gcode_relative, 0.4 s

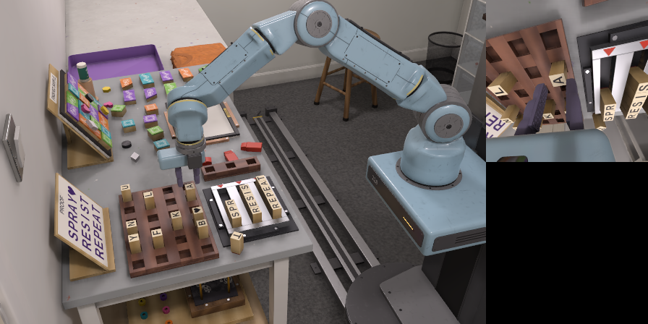R 674 -35 56, 0 0 -100, -100 -3 0, 28. Base. Camera 779 939 794, -18 -79 -58, -97 25 -3

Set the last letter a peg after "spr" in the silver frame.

G91 G1 X1.0 Y0.0 Z-19.8
